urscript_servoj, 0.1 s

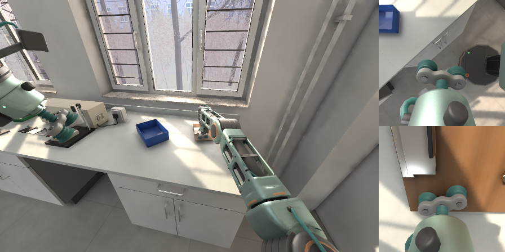R joints 104 24 2 31 22 -72 152, 684 -531 15, -1 2 -100, -26 -97 -2, 0. L joints 152 23 75 90 57 -59 82, 445 29 416, 11 -48 -87, -97 15 -20, 40. Torso joints 551. Camera 127 -51 555, 71 -47 -52, -55 -83 0
servoj([1.8207, 0.4181, 0.0309, 0.5395, 0.3771, -1.2507, 2.6473]) # right
rq_move(255) # right
servoj([2.6608, 0.4002, 1.3043, 1.5682, 0.9928, -1.0214, 1.4369]) # left
rq_move(0) # left
set_torso([0.551])

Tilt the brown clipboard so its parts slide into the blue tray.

servoj([1.9463, 0.3904, -0.0035, 0.6789, 0.4102, -1.2201, 2.5725]) # right
servoj([2.6605, 0.4028, 1.3049, 1.5709, 0.9925, -1.0201, 1.4372]) # left
